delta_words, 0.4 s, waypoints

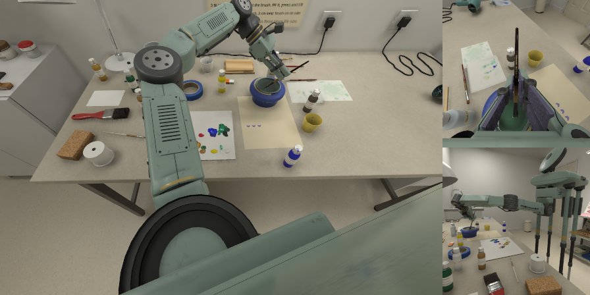R 224 384 571, 71 63 -32, -41 0 -91, 8. Base. Head -20 57. Camera 535, 0 84 54, 100 0 0

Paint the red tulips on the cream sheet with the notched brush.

R left 17 up 52 near 8 cw 3 close 8 B500500500
